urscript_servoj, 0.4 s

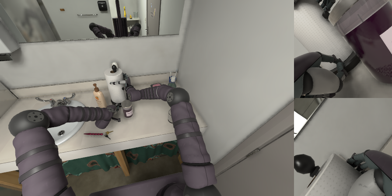R joints -3 63 6 72 163 39 -103, 865 78 248, 58 82 0, 82 -58 0, 114, tips 15 -28 135, 21 109 140, 4 110 139, -13 110 134, -28 110 119. L joints 20 54 29 104 13 -37 -55, 720 124 1, 43 -10 -90, -88 19 -44, 0, tips 34 -88 105, 30 -120 139, 5 -31 67, -9 -29 61, -21 -30 56. Torso joints 582. Camera 56 -15 762, 72 -14 -68, -19 -98 0
servoj([-0.0452, 1.0935, 0.1081, 1.2596, 2.8440, 0.6798, -1.7928]) # right
rq_move(0) # right
set_thumb([0.015, -0.028, 0.135]) # right
set_index([0.021, 0.109, 0.140]) # right
set_middle([0.004, 0.110, 0.139]) # right
set_ring([-0.013, 0.110, 0.134]) # right
set_little([-0.028, 0.110, 0.119]) # right
servoj([0.3482, 0.9430, 0.5021, 1.8105, 0.2337, -0.6393, -0.9593]) # left
rq_move(255) # left
set_thumb([0.034, -0.088, 0.105]) # left
set_index([0.030, -0.120, 0.139]) # left
set_middle([0.005, -0.031, 0.067]) # left
set_ring([-0.009, -0.029, 0.061]) # left
set_little([-0.021, -0.030, 0.056]) # left
set_torso([0.582])

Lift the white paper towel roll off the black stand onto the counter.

servoj([-0.0401, 1.0837, 0.1076, 1.2746, 2.8390, 0.6864, -1.7904]) # right
rq_move(31) # right
set_thumb([0.015, 0.002, 0.143]) # right
set_index([0.021, 0.088, 0.142]) # right
set_middle([0.004, 0.095, 0.141]) # right
set_ring([-0.013, 0.105, 0.136]) # right
set_little([-0.028, 0.106, 0.121]) # right
servoj([0.3353, 0.9419, 0.4860, 1.8021, 0.2608, -0.6197, -0.9729]) # left
set_thumb([0.035, -0.088, 0.105]) # left
set_index([0.029, -0.106, 0.143]) # left
